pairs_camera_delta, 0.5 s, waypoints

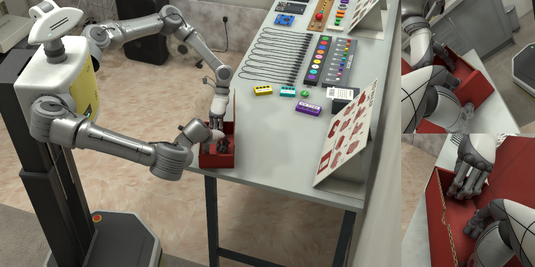R 55 77 2009, 4 74 67, 69 -51 52, 49, tips 13 18 134, 25 82 135, 6 83 135, -11 84 132. L 66 -29 2110, 5 74 67, 25 -66 71, 6, tips 20 -57 126, 24 -82 138, 5 -78 139, -14 -74 132. Base. Camera 2240, -4 -74 -67

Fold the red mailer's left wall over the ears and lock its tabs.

R: position x=-1 y=+7 z=+4 rotation rx=-0.8 ry=-0.2 rz=+0.5 grip=+3 thumb thumb_x=+0 thumb_y=+0 thumb_z=+0 index index_x=+0 index_y=+4 index_z=+1 middle middle_x=+1 middle_y=+1 middle_z=+1 ring ring_x=+0 ring_y=+0 ring_z=+0 | L: position x=+1 y=-1 z=-1 rotation rx=+0.0 ry=+0.0 rz=+0.0 grip=+21 thumb thumb_x=-5 thumb_y=+24 thumb_z=+5 index index_x=+0 index_y=-4 index_z=-2 middle middle_x=+1 middle_y=-6 middle_z=-2 ring ring_x=+1 ring_y=-9 ring_z=+0 | base forward=+0 left=+0 turn_left=+0.0
